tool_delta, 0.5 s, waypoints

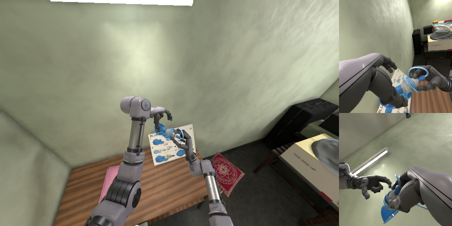R 33 517 417, -87 -31 37, 48 -64 60, 26, tips 14 25 125, 22 65 126, 5 69 127, -12 43 56, -28 40 51. L -27 448 444, 31 95 -9, -58 11 -81, 80, tips 15 1 124, 25 -94 125, 5 -94 125, -11 -40 66, -27 -37 59. Base. Head 6 40. Camera 1028, 0 64 77, 100 0 0

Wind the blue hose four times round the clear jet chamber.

R500500500500500500485t503527492i499486495m500483494r500500500l500500501 L496496501502497499499t500500500m500500500r500500500l500500500 B500500500 E499500
